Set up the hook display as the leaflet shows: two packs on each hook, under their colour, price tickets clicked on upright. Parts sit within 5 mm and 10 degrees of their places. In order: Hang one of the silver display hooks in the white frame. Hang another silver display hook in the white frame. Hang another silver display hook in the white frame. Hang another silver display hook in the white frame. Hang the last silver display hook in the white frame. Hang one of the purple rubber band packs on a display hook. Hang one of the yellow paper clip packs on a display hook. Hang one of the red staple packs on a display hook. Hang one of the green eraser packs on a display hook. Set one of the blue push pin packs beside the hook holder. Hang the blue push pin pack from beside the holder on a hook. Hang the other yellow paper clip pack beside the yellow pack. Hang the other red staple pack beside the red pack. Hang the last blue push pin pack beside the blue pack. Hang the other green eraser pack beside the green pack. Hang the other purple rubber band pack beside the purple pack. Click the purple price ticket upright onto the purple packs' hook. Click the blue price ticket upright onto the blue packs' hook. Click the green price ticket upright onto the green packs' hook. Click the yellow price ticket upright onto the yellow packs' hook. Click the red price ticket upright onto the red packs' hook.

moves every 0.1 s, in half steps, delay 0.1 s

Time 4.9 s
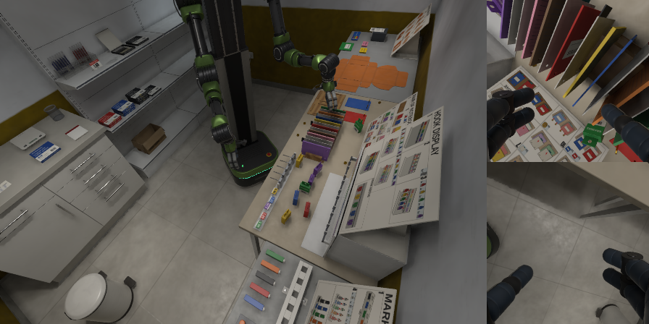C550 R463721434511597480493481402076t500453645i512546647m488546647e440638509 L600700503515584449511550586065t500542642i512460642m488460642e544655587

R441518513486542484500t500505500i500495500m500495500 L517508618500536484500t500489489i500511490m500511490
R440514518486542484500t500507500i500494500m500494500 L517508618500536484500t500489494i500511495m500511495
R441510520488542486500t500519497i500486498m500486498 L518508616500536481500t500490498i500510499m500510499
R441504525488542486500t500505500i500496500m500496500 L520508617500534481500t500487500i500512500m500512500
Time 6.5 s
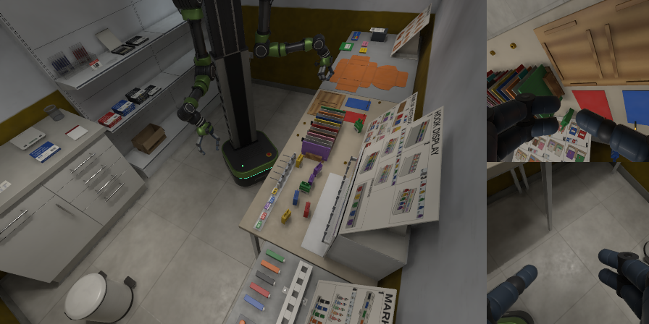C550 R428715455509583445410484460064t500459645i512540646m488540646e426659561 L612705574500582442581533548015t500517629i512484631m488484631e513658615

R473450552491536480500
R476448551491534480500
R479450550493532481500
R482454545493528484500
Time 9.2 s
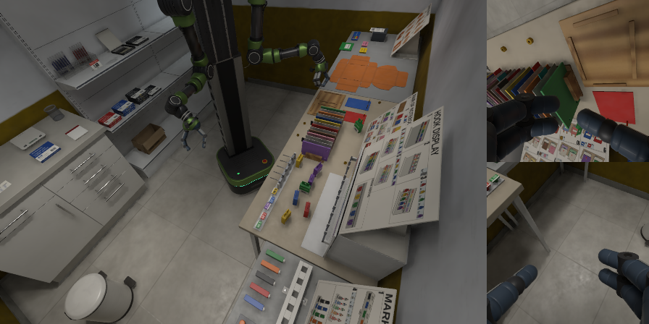C550 R413700445506577436401499490064t500459645i512540646m488540646e422658560 L601705557502582442580533550016t500517629i512484631m488484631e500658593

B537450511
B540447512
B542444512
B543442512
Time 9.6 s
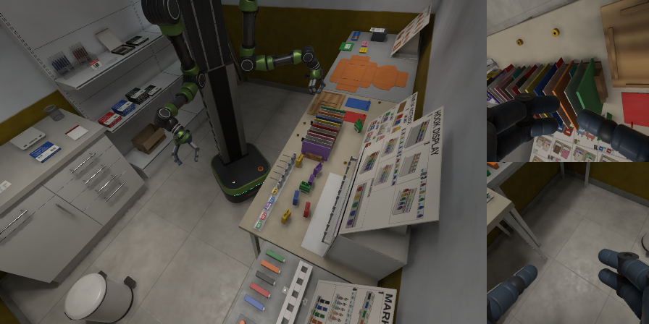C550 R406700421508577437401500487064t500459645i512540646m488540646e411658536 L590705539504582442579533552016t500517629i512484631m488484631e488658572

B544441513
B545440514
B546438514
B546437513
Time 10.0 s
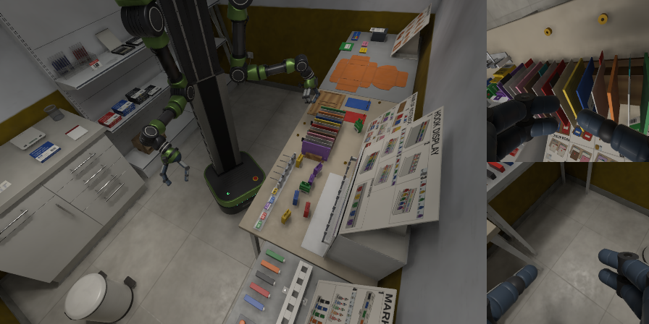C550 R398700392510577437401500483064t500459645i512540646m488540646e399658507 L578705516506582443577533555016t500517629i512484631m488484631e475658546

B547438513
B546439513
B546439513
B544440513
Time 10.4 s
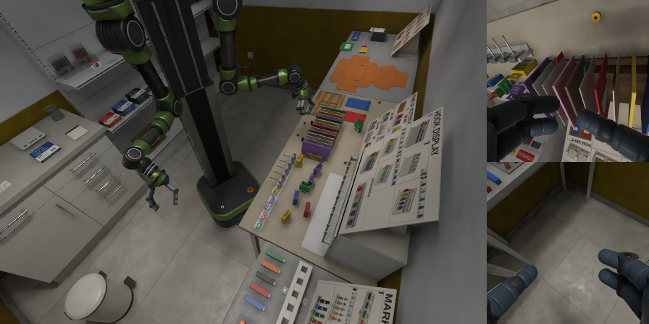C550 R391700361513577438402500479064t500459645i512540646m488540646e387658476 L565705492509582443574533558016t500517629i512484631m488484631e462658518

B543442513
B542444512
B540446512
B538449511
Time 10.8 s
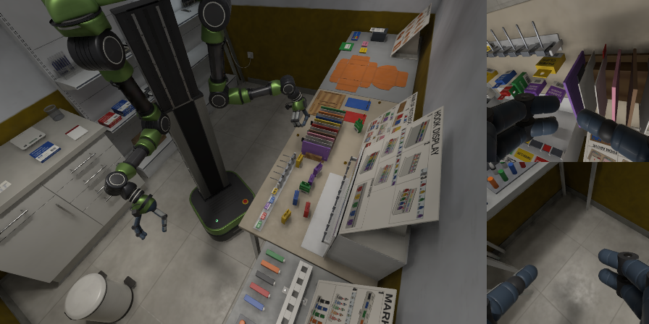C550 R385700332515577438403500476064t500459645i512540646m488540646e377658447 L555705469511582443572533561016t500517629i512484631m488484631e450658491

B536452511
B533456510
B530460509
L500500504 B527464507
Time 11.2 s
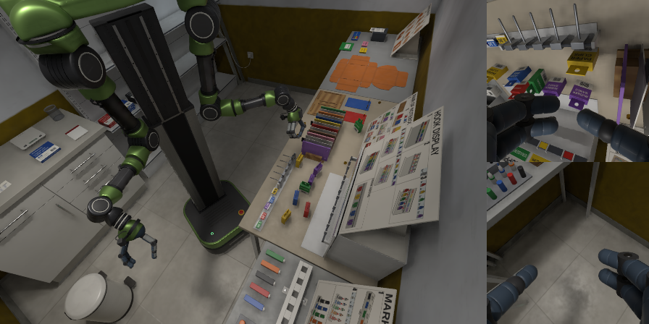C550 R382700307517577439404500473064t500459645i512540646m488540646e370658422 L547705450512582444570533563016t500517629i512484631m488484631e441658469

B524467507
B520472506
B517477505
B513482504
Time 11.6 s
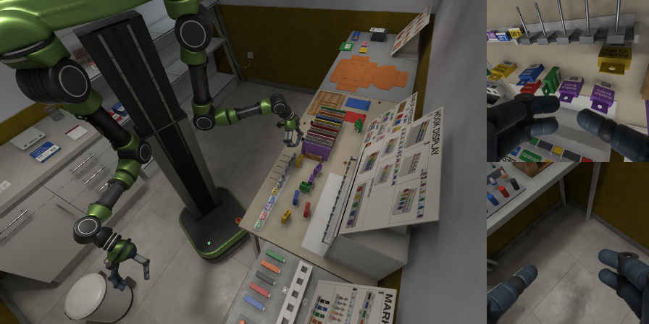C550 R379700291518577439404500471064t500459645i512540646m488540646e366658405 L541705437514582444569533565016t500517629i512484631m488484631e436658453

B510487503
B506492502
hold
hold
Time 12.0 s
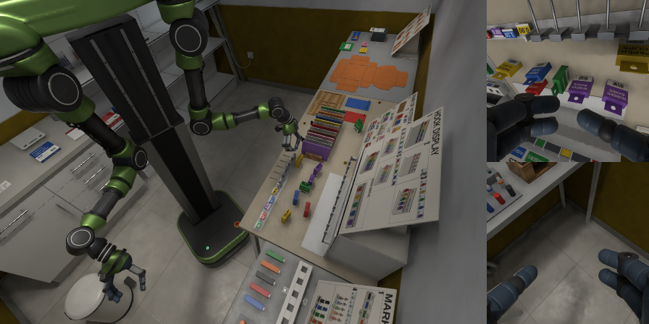C550 R379700284519577439405500470064t500459645i512540646m488540646e364658398 L539705431514582444568533565016t500517629i512484631m488484631e434658447

hold
hold
hold
hold
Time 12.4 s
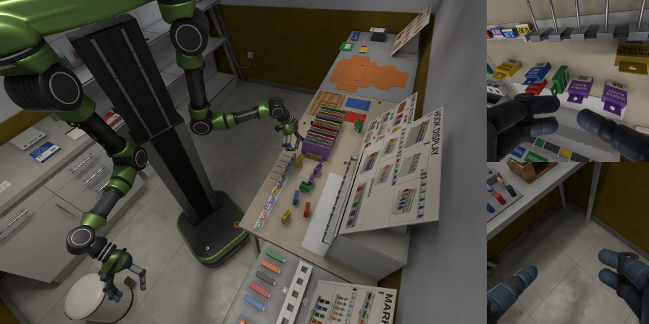C550 R379700284519577439405500470064t500459645i512540646m488540646e364658398 L540705431514582444568533565016t500517629i512484631m488484631e434658447

L494514517505498508500
L488530539511496513500
L484550565517494522500
L479562576522492530500
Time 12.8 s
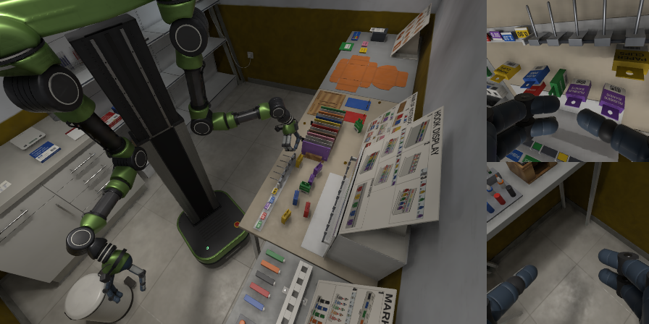C550 R379700284519577439405500470064t500459645i512540646m488540646e364658398 L539707433512583446567534567016t500517629i512484631m488484631e435659447

L479574576524492533500
L483580567524492533500
L487582548524492531500
L493578531523492528500
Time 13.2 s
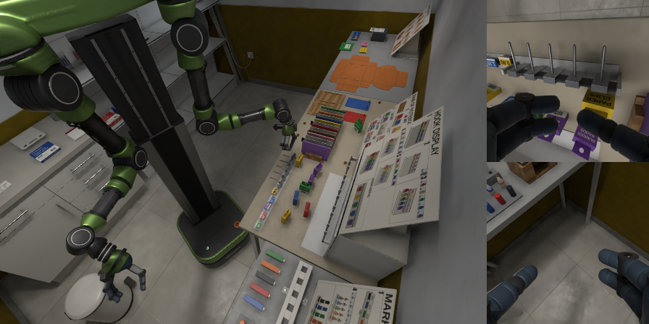C550 R379700284519577439405500470064t500459645i512540646m488540646e364658398 L535719446499590457557536574016t500517629i512484631m488484631e440659446

L495568516520494521500
L498552508514496516500
L498532503
L499514502
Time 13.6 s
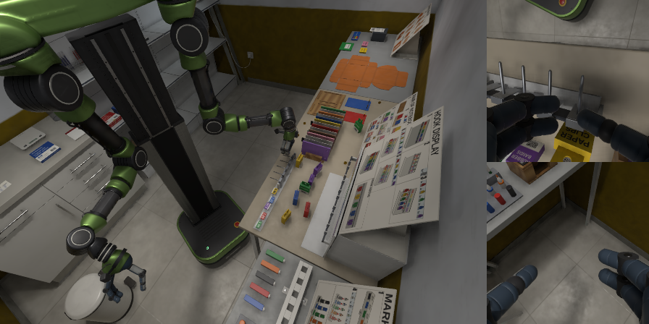C550 R379700284519577439405500470064t500459645i512540646m488540646e364658398 L534731450487594467550534580016t500517629i512484631m488484631e448660447

L499502502502500501500
hold
hold
hold
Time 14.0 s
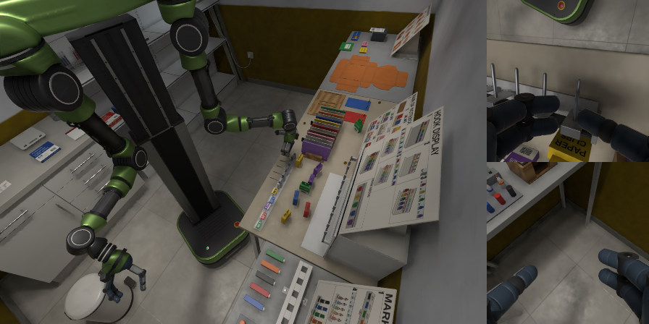C550 R379700284519577439405500470064t500459645i512540646m488540646e364658398 L535733450486594469549534580016t500517629i512484631m488484631e449660447

L500516500
L503530499
L501538498
L501532498
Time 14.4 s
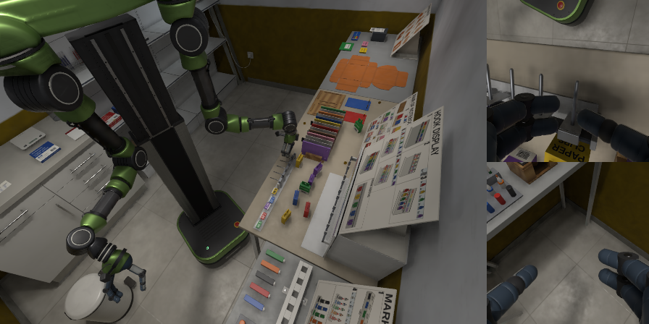C550 R379700284519577439405500470064t500459645i512540646m488540646e364658398 L535736450486594469549534580016t500517629i512484631m488484631e450660448

L500524500
L500516500
hold
hold
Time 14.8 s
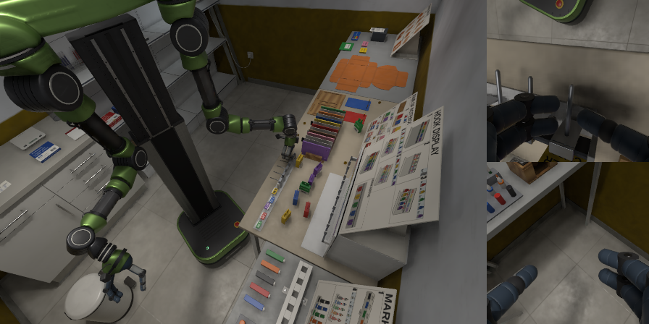C550 R379700284519577439405500470064t500459645i512540646m488540646e364658398 L535740450486594469549534580016t500517629i512484631m488484631e451660448

L499500502
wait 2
Lt500495500i500505500m500505500
hold
Lt500495500i500505500m500505500
Lt500495500i500505500m500505500
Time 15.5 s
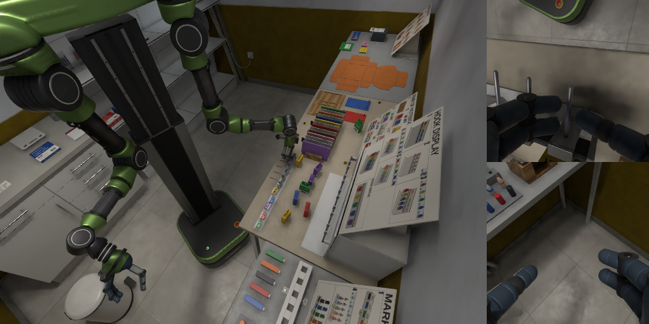C550 R379700284519577439405500470064t500459645i512540646m488540646e364658398 L535741450486594469549534580010t500514629i512487631m488487631e451660448

Lt500495500i500505500m500505500
Lt500495500i500505500m500505500
Lt500500499i500501499m500501499
Lt500494495i500505496m500505496
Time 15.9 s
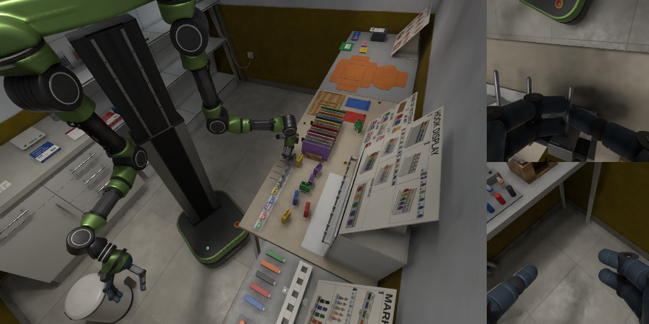C550 R379700284519577439405500470064t500459645i512540646m488540646e364658398 L535741450486594469549534580001t500510630i512491632m488491632e451660448

Lt500487490i500510493m500510493
Lt500483486i500514491m500514491
Lt500484488i500513492m500513492
Lt500488492i500513492m500513492
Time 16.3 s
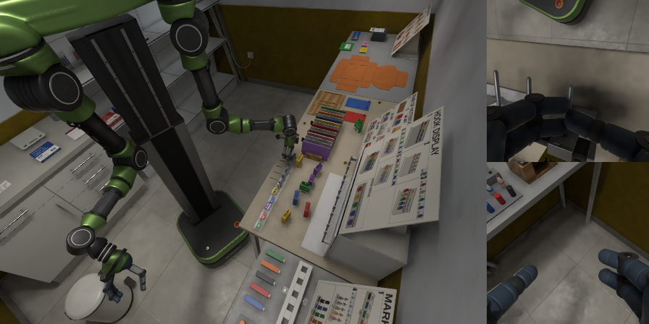C550 R379700284519577439405500470064t500459645i512540646m488540646e364658398 L535741450486594469549534580000t500505625i512493629m488493629e451660448

L497496501t500491494i500510494m500510494
L497490501t500493496i500508496m500508496
L497480501t500495497i500506497m500506497
L499472502t500497499i500504498m500504498
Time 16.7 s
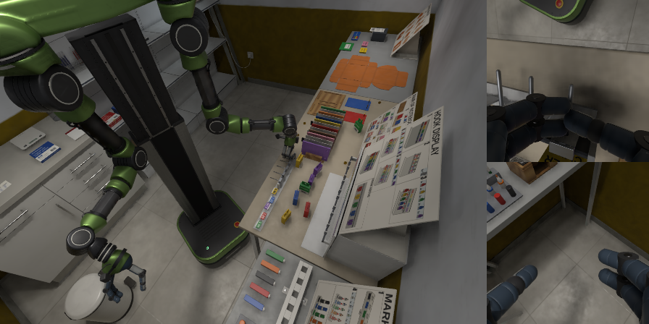C550 R379700284519577439405500470064t500459645i512540646m488540646e364658398 L535740450486594469549534580000t500505626i512494629m488494629e451660448

L499460502t500499500i500502499m500502499
L499446502t500501502i500501500m500501500
L501428498t500500501
L504408493t500499500i500502499m500502499
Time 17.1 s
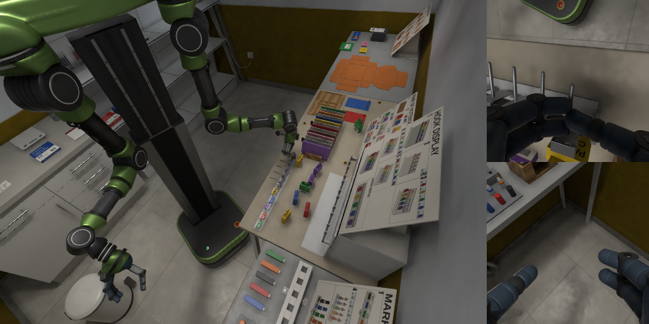C550 R379700284519577439405500470064t500459645i512540646m488540646e364658398 L535733450486594469549534580000t500506627i512494630m488494630e450660448

L517402475t500497499i500503499m500503499
L537406450501500503500t500496498
L558416428t500495497i500504498m500504498
L570424416m500505498
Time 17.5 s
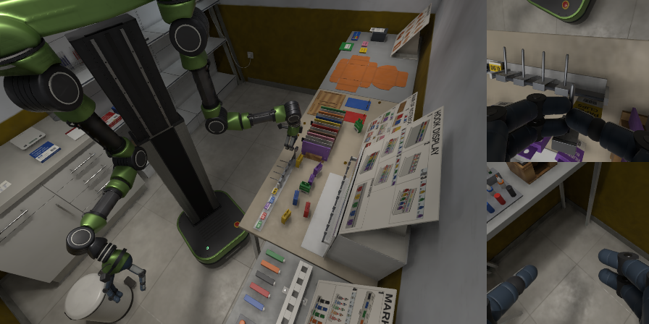C550 R379700284519577439405500470064t500459645i512540646m488540646e364658398 L539717445486594469549534581000t500507628i512494630m488494630e451660448

L581434413501500503500t500494496i500505497m500505497
L589446416t500493496
L598460419t500493495i500506497m500506497
L605474423499500502500t500492495
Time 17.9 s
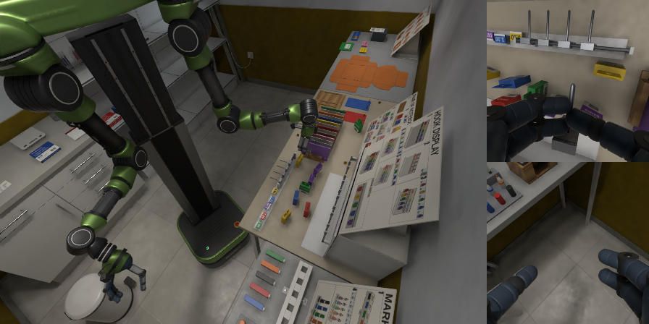C550 R379700284519577439405500470064t500459645i512540646m488540646e364658398 L553707430484594470548534581000t500507628i512494630m488494630e466658445

L609484428
L610492434t500491494i500507496m500507496
L606494438500500500500
L600496444t500490493
